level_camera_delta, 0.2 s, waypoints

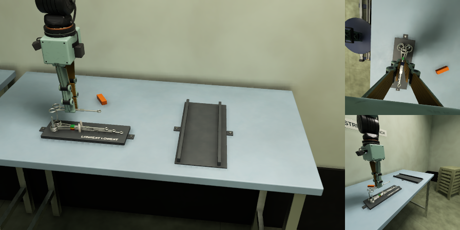R -313 635 1081, 2 100 -1, 11 0 99, 15. Camera 746, 1 53 85, 100 -3 0

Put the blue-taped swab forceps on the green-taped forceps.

R496508501500499502486
